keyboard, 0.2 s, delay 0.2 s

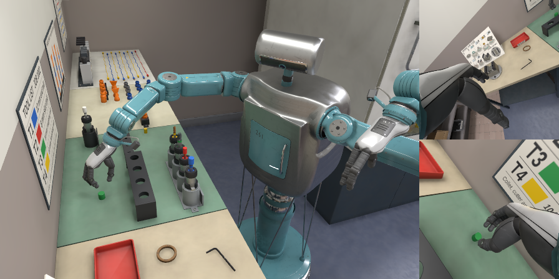R -340 678 814, 1 100 1, -81 1 -59, 31, tips 15 24 124, 24 70 125, 7 69 126. L 365 423 566, 0 100 0, 77 0 63, 96, tips 15 12 123, 21 -106 124, 4 -106 125. Base. Camera 1604, 2 52 85, 100 -4 0

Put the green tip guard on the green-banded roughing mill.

R> a1 f3 s1 x1
